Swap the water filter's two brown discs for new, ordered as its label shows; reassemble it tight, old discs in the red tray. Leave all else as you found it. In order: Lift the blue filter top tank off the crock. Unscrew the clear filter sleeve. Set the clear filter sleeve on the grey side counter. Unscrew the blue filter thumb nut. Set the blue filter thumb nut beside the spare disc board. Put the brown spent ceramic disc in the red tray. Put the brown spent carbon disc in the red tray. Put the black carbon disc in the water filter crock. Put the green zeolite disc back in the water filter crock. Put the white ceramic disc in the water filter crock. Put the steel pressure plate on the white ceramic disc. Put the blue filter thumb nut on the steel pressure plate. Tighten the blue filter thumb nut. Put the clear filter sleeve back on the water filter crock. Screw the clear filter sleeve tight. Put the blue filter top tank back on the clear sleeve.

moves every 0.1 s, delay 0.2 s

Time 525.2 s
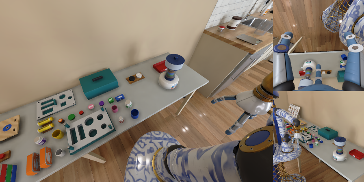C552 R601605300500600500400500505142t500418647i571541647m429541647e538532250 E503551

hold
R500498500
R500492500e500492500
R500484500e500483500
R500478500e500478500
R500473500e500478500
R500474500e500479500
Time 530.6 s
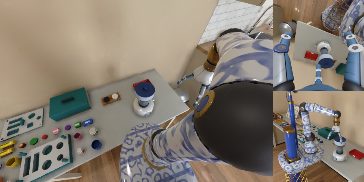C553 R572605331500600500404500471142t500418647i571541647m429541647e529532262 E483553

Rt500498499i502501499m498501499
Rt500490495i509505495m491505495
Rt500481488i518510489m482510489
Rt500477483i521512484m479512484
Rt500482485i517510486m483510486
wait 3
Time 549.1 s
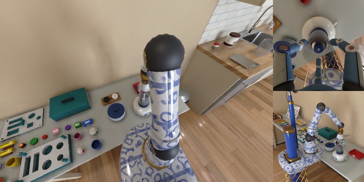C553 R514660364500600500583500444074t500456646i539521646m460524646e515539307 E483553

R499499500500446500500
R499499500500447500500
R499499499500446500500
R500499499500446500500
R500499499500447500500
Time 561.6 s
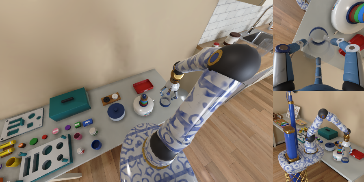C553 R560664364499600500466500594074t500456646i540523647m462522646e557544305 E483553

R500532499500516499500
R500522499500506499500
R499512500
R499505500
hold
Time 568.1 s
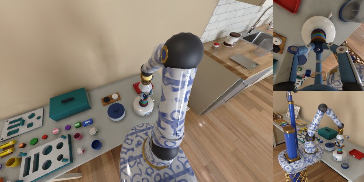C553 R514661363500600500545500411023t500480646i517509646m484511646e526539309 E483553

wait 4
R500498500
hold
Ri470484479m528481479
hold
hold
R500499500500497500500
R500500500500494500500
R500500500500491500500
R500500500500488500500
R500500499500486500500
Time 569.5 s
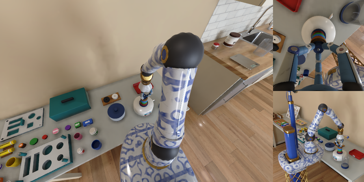C553 R514662363500600500551500414023t500480646i517510646m483510646e527539309 E483553

R500500499500484500500
R500500499500482500500i473481480m531484479
R499500499500480500500
R499500499500479500500i475479481m532487479
R499500499500480500500
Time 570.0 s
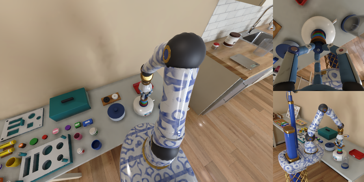C553 R514662363500600500576500436023t500480646i514512646m481506646e528540309 E483553

R499500499500487500500i476478480m533488479
hold
hold
R500500500500486500500t500522488i477480482m530488481
R500500500500471500500t500519490i480481485m526490485
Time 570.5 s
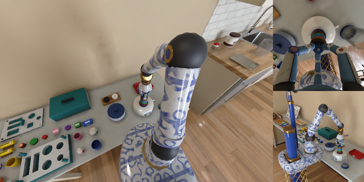C553 R514662363500600500588500452023t500480646i515511646m482508646e529540309 E483553

R500500500500459500500t500517492i482483487m524492487
R500500500500452500500t500515493i484484489m522493489
R500499500500449500500t500514494i485485490m520493490
R500499500500447500500t500513494i485486491m518493491e514503501
R500499500500447500500i485487491m517493491
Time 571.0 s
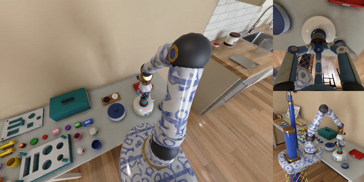C553 R514661363500600500599500516024t500480646i517510646m484510646e532540310 E483553

R500499500500448501500t500512494i485488491m516493492
R500499500500448501500i485488491m515493492
R500499500500448500500t500512495i486488492e515503503
R499499500501448500500
R499499500500448500500m515493493
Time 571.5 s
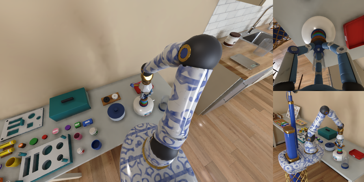C553 R514661363500600500541500591024t500480646i518510646m484510646e538541310 E483553

R499499500500448500500t500512495m514494493e517506503
R499499500500447500500
R500499499500447500500i486489492
R500499499500448500500e520509504
R500499499501448500500
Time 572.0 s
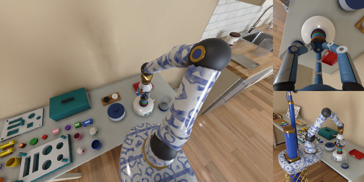C553 R514661363500600500438500579024t500480646i518510647m483510646e549545312 E483553

R500499499501448500500
R500499499500448500500e522513506
R500499499500448500500
R500499499500448500500
R500499499501448500500e521517506
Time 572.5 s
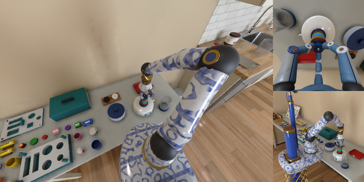C553 R514661363499600500400499492024t500480646i518510647m483510646e560552315 E483553

R500499499501448500500
R500499499500448500500
R500499500500448500500
R501499500501448500500e518520505
R501499500501447500500
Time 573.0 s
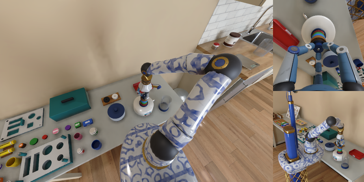C553 R514661363500600500443500418024t500480646i518510647m483510646e569559318 E483553

R500499500501447500500
R500498500501448500500e514520505
R501498500500448500500
R501499500500448500500
R501499500501452500500
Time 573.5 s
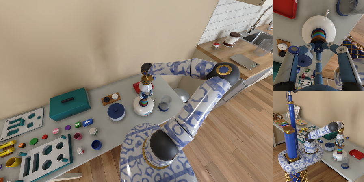C553 R514661363500600500537500407024t500480646i518510647m483510646e578570321 E483553

R501498500501470500500
R500498501500489500500
R500499501
hold
R500500500500500500500
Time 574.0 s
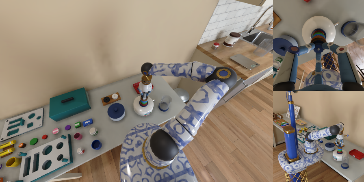C553 R515661363500600500581500442024t500480646i518510646m483510646e581576323 E483553

hold
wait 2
R500499500500503500500t500510495i488490493m512494494
R500498501500504500500t500504499i495496498m505498498
R500498501500503500500t500499500i500501500m499500500
R501499501500503500500t500499500i501501500m499500500
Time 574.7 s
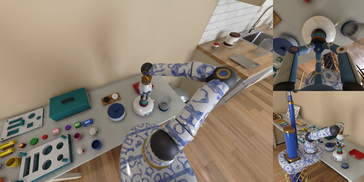C553 R514661363500600500580500440025t500480646i518510647m483510646e581576323 E483553

R501499500500508500500t500498500i501501500m499500500
R500499500500515500500t500498500i502501500m499501500
R500500500500526500500t500496500i504502500m497502500
R500500500500535500500t500495499i505503499m495503499e494489497
R499500499499544500500t500496500i504502500
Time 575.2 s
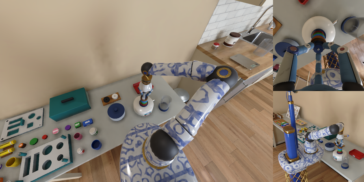C553 R515661364500600500571500430030t500477647i520511647m480512647e580574322 E483553

R500500499499550500500m497501500
R500500500500552500500e487482495
R500500500500552500500
R500500500499552500500
R500499500499553500500
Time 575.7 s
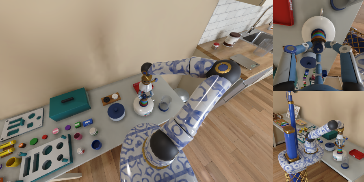C553 R515661364500600500496500400040t500472647i524514647m476514647e575566320 E483553

R500499500500553500500e484482493
R500500500500552500500
R500500500500552500500
R499499500500552500500
R500499499499553501500e481486494
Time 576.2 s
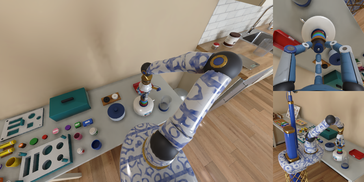C553 R514661364500600500414500448040t500472647i524514647m475514647e565555317 E483553

R501500500499553501500
R500500500500552500500e481489496
R499500500500552500500
R500500500499552500500
R501500500499552500500
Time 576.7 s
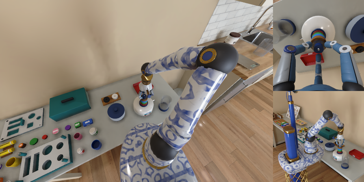C553 R514661363500600501410500543040t500472647i524514647m475514647e554547313 E483553

R500499500500552500500
R500499499500553500500e485494496
R500500500500552500500
R501500500499552500500
R500499500500552500500
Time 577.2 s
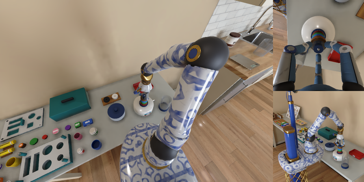C553 R514661363500600500497500600040t500472647i524514647m475514647e542542311 E483553

R500500500500553500500
R500500500500553500500
R500500500500552500500e490498498
R500500500500552500500
R500499500500552500500
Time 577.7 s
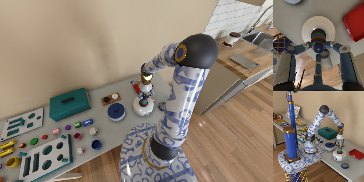C553 R514661363500600500576500565040t500472647i524514647m475514647e535540310 E483553

R500499500500553500500
R500500499500552500500
R500500500500552500500
R500500500500553500500e493499499
R500500500500552500500
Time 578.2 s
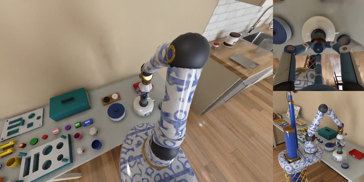C553 R514661363500600500596500473040t500472647i524514647m475514647e529539309 E483553

R500500500500548500500
R499499500500531500500
hold
hold
hold
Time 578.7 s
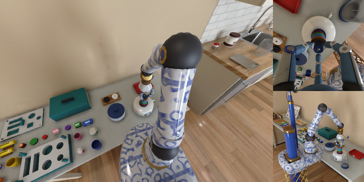C553 R514661363500600500541500409040t500472647i524514647m475514647e525539308 E483553

R500500500500500500500
hold
R500500500500499500500t500506500i495497500m505497500
R500500500500497500500
R500500500500497500500t500506500i495497500m505497500
Rt500506500i495497500m505497500
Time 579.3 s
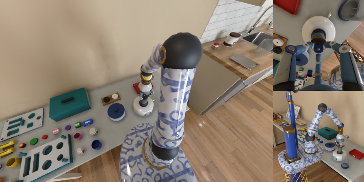C553 R514661363500600500542500409036t500475647i522513647m477513647e525539308 E483553

Rt500506500i495497500m505497500
Rt500501500i499500500m505497500
R500500500500495500500t500505498i494497497m506497497
R501500500500487500500t500510495i488493493m511494493
R501500500500478500500t500512494i485491492m513493492
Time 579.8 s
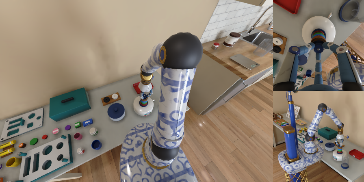C553 R514661363500600500545500411027t500479648i519511648m482510648e525539308 E483553

R500500500500468500500i487491493
R500499499500459500500
R500499499500453500500t500511495m515493493
R500499500500449500500t500512494i486490492m516493492
R500499500500448500500
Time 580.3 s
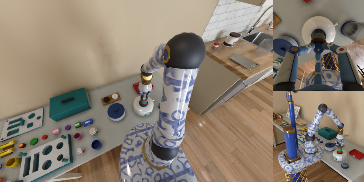C553 R514661363500600500586500449024t500480646i517510646m482509646e527539308 E483553

R501499500500448500500
R501499500500448500500t500512495e513502501
R500499500500447500500
R500499500500448500500
R500499500500448500500
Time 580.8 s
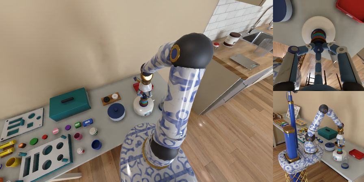C553 R514661363500600500590500543024t500480646i517510646m483510646e533540309 E483553

R500499500500448501500e515503502
R500499500500448501500
R500499500501448500500
R500499500501448500500e516504502
R500499500500448500500
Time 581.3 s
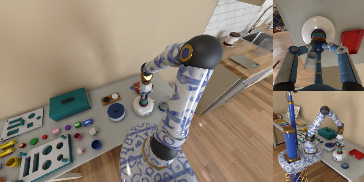C553 R514661363500600500514500599024t500480646i517510646m483510646e539541310 E483553

R500499500500448500500
R500499500500448500500
R500499500500447500500e520509504
R500499500501447500500
R500499499501448500500
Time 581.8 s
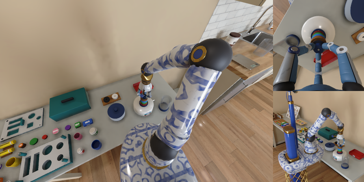C553 R514661363500600500425500566024t500480646i517510646m483510646e548544312 E483553

R500499499500448500500i486489493e522512506
R500499500500447500500
R500499500500448500500
R499499499501448500500
R500499499501448500500e522517505
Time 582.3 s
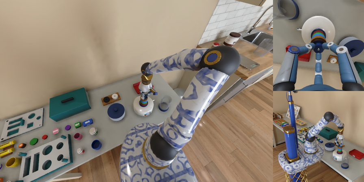C553 R514661363500600500404500474024t500481646i517510647m483510646e559551315 E483553

R500499499500448500500
R500499500500448500500
R500499500501448500500
R500499499501448500500
R500499499500447500500e517521505
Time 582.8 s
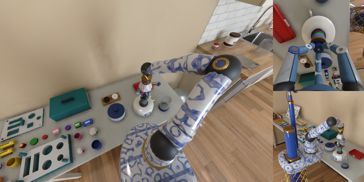C553 R515661364500600500477500403024t500480647i517510647m483510646e572562319 E483553

R500499500500447500500
R500499500500448500500
R500499500501448500500
R500498500501459501500e510516503
R500498499500480500500
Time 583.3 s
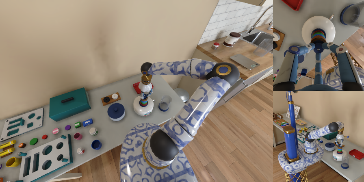C553 R515661363500600500561500421024t500480647i517510647m483510646e578570321 E483553

R500499500
hold
hold
R500499500500502501500t500506497i493494496m508496496
R500499500500503501500t500501500i499500500m501500500
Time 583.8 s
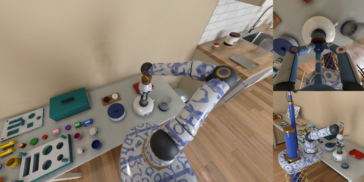C553 R514661363500600500580500441024t500480647i517510647m483510646e580574322 E483553

R500499500500503500500t500499500i501500500m499500500
R500499500500503500500t500499500i501501500m499501500
R500499500500508500500t500498500i502501500m498501500
R500499500500515500500t500497500
R500500500500525500500t500493499i505503499m495503499
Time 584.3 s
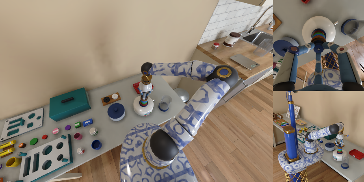C553 R514661363500600500577501436028t500478647i519511647m481511647e580574322 E483553

R500500499499535500500t500495500m495503500e493489497
R500500499499544500500t500497500m497502500
R500500500500550500500
R500500500500552500500e487482495
R500500500499553500500
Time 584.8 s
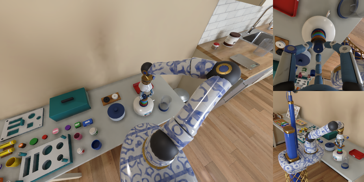C553 R514660363500600500525500403040t500472647i524513646m476514646e577568320 E483553

R500500500499553500500
R500500500500553500500
R500499500500552500500e483483494
R500499500500552500500
R500500500499553500500
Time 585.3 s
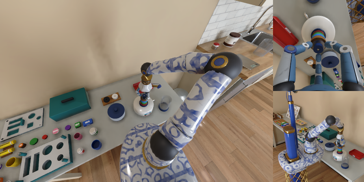C553 R515661363500600500432500426040t500472647i524514646m476514647e568557317 E483553

R500500500499553500500
R500500500500552500500e481487494
R500500500500552500500
R500500500500553500500
R500499500500552500500
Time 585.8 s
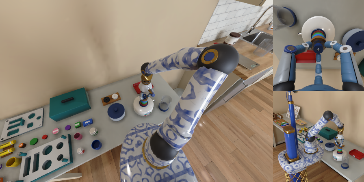C553 R514661363500600500401500516040t500472647i524514646m476514647e557549314 E483553

R500499500500552500500e483492496
R500500500500552501500
R500500500499552501500
R500499500499552500500
R500499500500553500500
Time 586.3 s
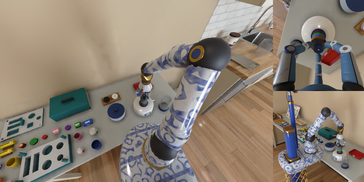C553 R514661363499600500459499591040t500472647i525514646m476514647e546544311 E483553

R500500500500553500500e487496497
R500500500500553500500
R501500500499552500500
R500500500499552500500
R500500500500553500500
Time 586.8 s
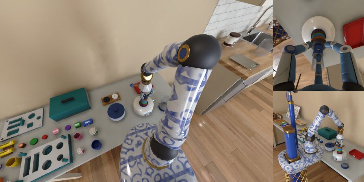C553 R514661363500600500562500578040t500472647i525514646m476514647e536541310 E483553

R500499500500552500500
R500499500500552500500e492498498
R500500500500552500500
R500500500500552500500
R500500500500552500500
